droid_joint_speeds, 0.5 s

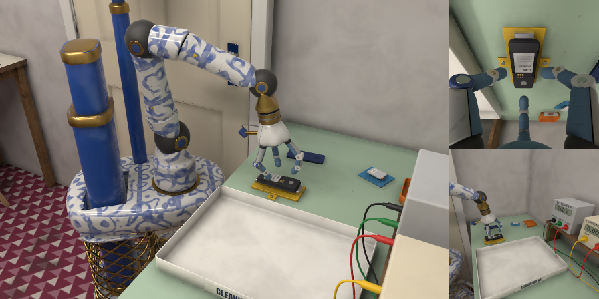R joints -30 -16 -58 122 -20 53 -41, 346 -224 64, 20 -15 -97, 91 39 12, 63, tips 0 -40 142, 34 20 142, -34 19 141. Torso joints 292. Base. Camera 53 -1119 698, 13 84 -52, 99 -16 -1

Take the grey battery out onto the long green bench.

[0.00, 0.02, -0.03, 0.03, 0.01, -0.05, -0.01, 0.63, 0.000, 0.013, -0.013, -0.008, -0.003, -0.012, 0.009, -0.004, -0.012, 0.000, 0.000, 0.000, 0.000]
